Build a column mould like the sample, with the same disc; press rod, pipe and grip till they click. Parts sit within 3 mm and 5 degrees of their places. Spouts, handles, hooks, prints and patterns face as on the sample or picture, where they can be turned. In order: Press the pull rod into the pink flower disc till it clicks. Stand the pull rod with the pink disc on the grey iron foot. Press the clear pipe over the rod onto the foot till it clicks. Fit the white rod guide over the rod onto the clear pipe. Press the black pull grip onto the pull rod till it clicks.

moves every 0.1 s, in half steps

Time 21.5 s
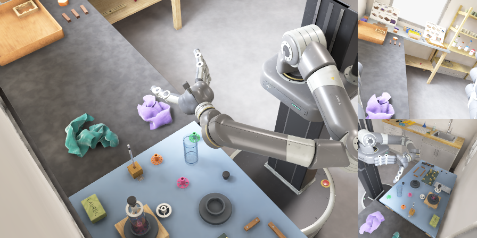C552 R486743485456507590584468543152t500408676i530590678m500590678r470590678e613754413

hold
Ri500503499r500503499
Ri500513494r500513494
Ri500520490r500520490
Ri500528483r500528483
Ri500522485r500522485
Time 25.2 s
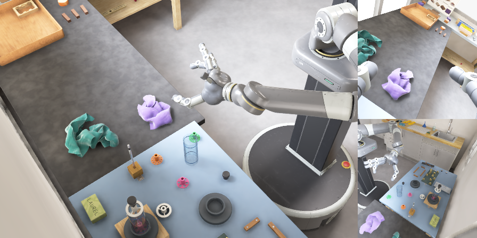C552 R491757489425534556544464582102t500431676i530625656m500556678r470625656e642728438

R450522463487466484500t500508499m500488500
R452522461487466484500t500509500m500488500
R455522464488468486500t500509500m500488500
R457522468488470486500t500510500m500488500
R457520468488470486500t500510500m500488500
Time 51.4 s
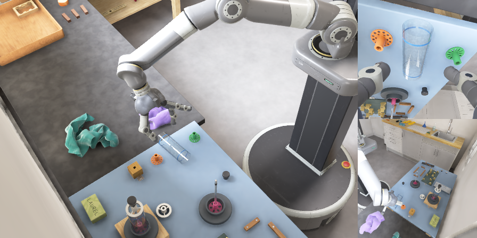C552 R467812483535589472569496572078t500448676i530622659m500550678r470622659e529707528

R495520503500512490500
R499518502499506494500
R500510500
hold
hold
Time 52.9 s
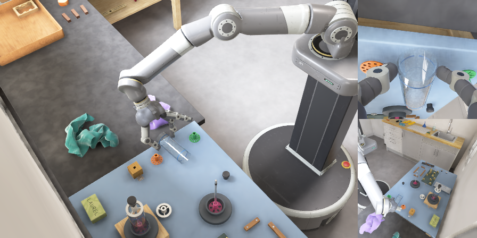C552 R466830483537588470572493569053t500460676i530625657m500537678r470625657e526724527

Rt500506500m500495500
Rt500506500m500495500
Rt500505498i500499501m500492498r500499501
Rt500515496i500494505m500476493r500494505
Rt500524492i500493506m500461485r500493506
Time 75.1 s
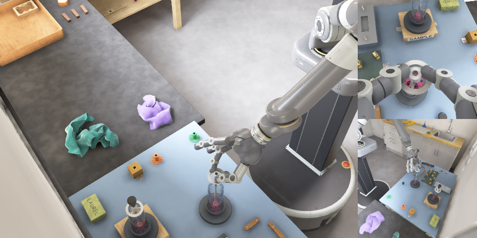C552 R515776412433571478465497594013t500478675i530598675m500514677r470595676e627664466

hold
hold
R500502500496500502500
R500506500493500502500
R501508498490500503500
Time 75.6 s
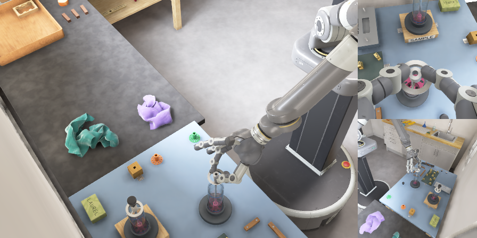C552 R515777412433570476465499594013t500478675i530598675m500514677r470595676e629666464

R500508500489500504500
R499506502492500504500
R500508500493500502500e502508494
R499518502
R499528502
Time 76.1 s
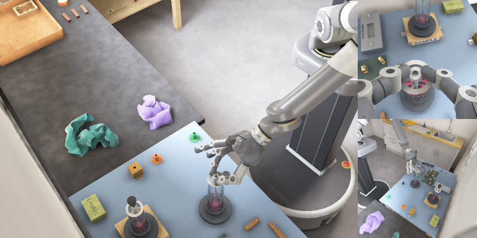C552 R514780412431566471465505594013t500478675i530598675m500514677r470595676e631669461

R500534500
R501534498i500499500m500488495
R500534500
R500530500
R500520500i500498501
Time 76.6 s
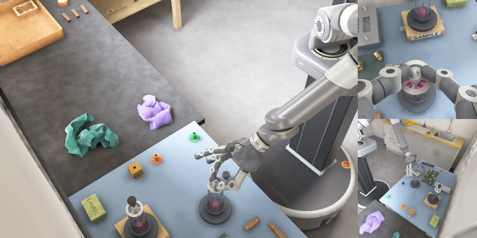C552 R514789412431566471465505594013t500478675i530597676m500514677r470595676e630676456

hold
hold
hold
R500500503
R500504503
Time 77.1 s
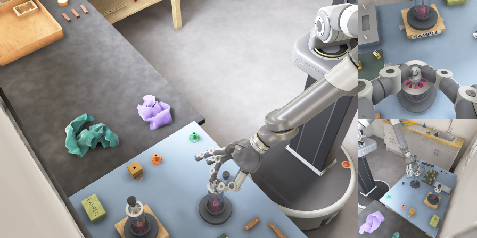C552 R515790412431566471465505594013t500478675i530595677m500514677r470595676e630676455

R502506501
R500510500
R500512500
R499510502
R500506500
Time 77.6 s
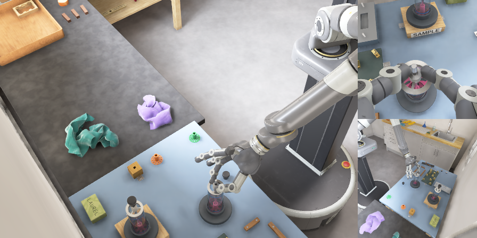C552 R515793412431566471465505594013t500478675i530595677m500514677r470595676e630678454

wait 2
R500500500t500503499m500494497
R500498500t500499500m500499500
Rt500498500m500502500
Rt500497500m500503500
Rt500497500m500504500
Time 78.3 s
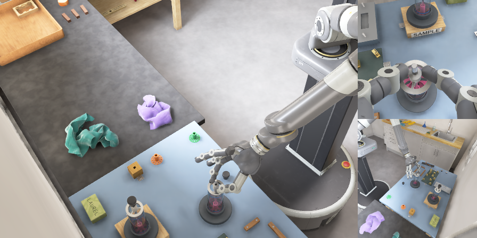C552 R515793412431566471465505594018t500475676i530595677m500516677r470595676e630678454

Rt500492500i500508496m500510500r500508496
Rt500485500i500517491m500518500r500517491
Rt500485500i500522486m500519500r500519489
Rt500490500i500519486m500515501r500516489
Ri500512491r500512490
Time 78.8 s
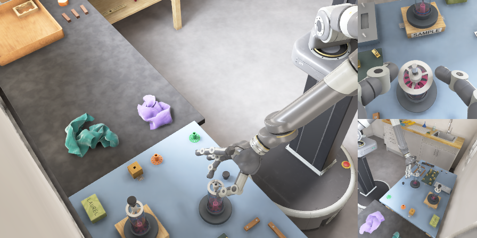C552 R515793412431566471465505594054t500460676i530618663m500537678r470615665e630678454

R500498503t500499500i500509493m500502500r500510492
R506484505r500507494
R513466506i500502498m500499500r500504497
R522456515501500498500
R530456524502498497500r500501499
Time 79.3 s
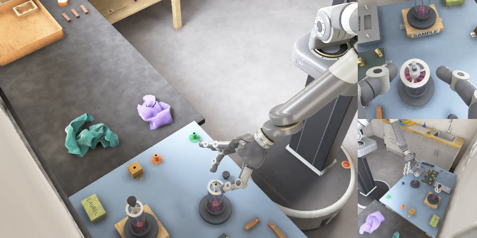C552 R518785414432567471465504593055t500459676i530622659m500538678r470624657e633672459

R532480541504496498500i500503497
R535512556504494498500
R534540566505494497500
R531560571508492493500
R525572571508490493500
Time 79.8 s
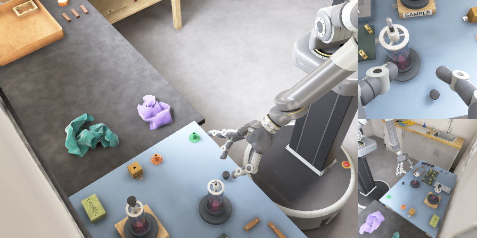C552 R528793431436571470458501591055t500459676i530622659m500538678r470624657e634667464

R523578567509490495500
R520582562509492495500
R514584552508492493500e461548456
R504580539505494494500e450546460
R497570523504494495500e445542469
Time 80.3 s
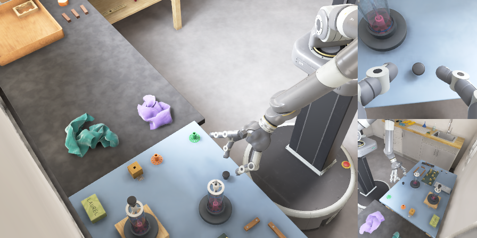C552 R531816445442576470452497588055t500459676i530622659m500538678r470624657e623678454

R493550509e459534478
R493532502501498498500
R496516499
hold
hold
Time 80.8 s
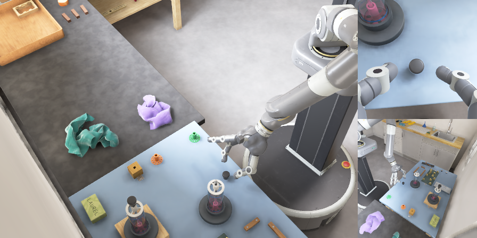C552 R530822446443576470450497587055t500459676i530622659m500538678r470624657e617684450

hold
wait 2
R498498499
hold
hold
R496510499t500503500i500503498m500497500
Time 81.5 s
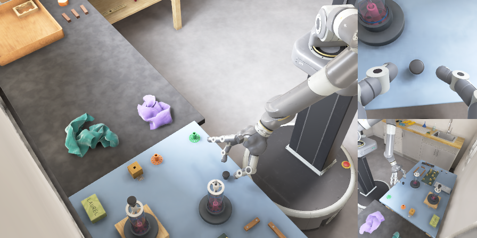C552 R530822445443576470450497587055t500459676i530622659m500538678r470624657e617684450

R492522497t500505500m500495500
R489530494t500505500m500495500
R488532496503500500500t500505500m500495500
R490528497t500505500m500495500
R492522497500500500500t500505500m500495500e497526488
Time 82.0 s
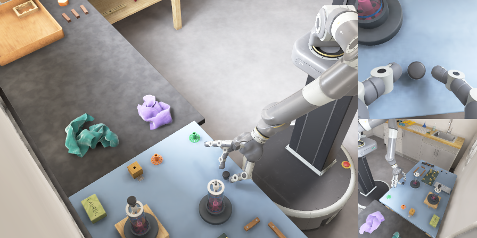C552 R527830444443577471450496587041t500466676i530624657m500530678r470624657e613691446

R495512496t500505500m500495500
R498506499t500505500m500495500
Rt500505500m500495500
Rt500505500m500495500
Rt500505500m500495500
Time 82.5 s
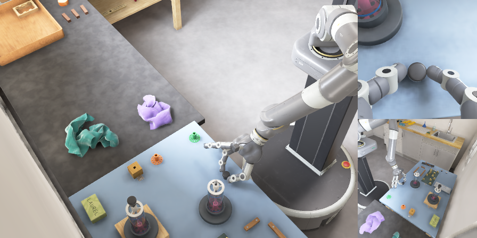C552 R527831444443577471450496587027t500473676i530625657m500523678r470624657e613693445

Rt500505500m500495500
R499500502t500505500m500495500
Rt500505498i500499501m500492497r500499501
Rt500515494i500494505m500476490r500495504
Rt500524489i500493506m500463480r500493506
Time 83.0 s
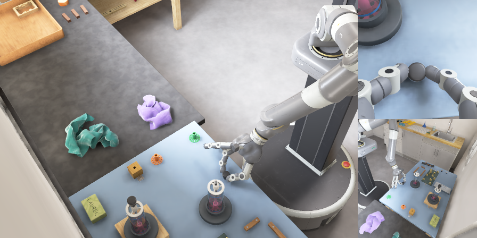C552 R527831444443577471450496587020t500476675i530622659m500520678r470622659e613693445

Rt500526488i500492506m500461478r500492506
Rt500526488i500492506m500460478r500492506
R500496500i500492506r500492506
R500480500i500492505r500492505
R500460500i500492505r500492505
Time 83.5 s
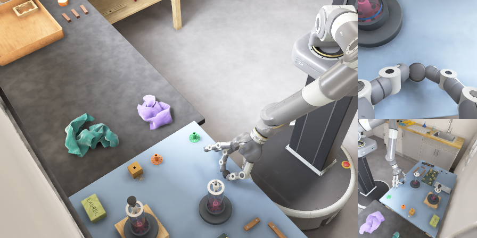C552 R526828444443577471451496587019t500477675i530609668m500520677r470610668e613692446

R500434497500496500500i500492505r500492505e505434535
R498414493500492500500i500492505r500492505e507416552
R495404491500492500500i500492505r500492504e506406566
R493402487500490500500i500492504r500491504e503406577
R492402481501488498500e499410584
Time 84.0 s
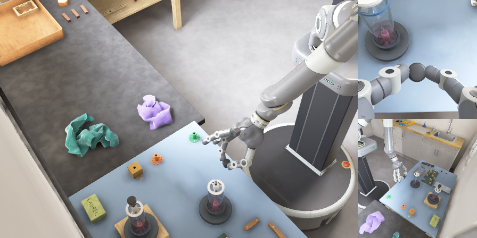C552 R526804441445577467444496583019t500477675i530598675m500520677r470597674e615669462

R490404474501488498500
R485406465500488500500i500498501r500498501
R482412458500488500500
R481418447500490500500
R477426438500490500500
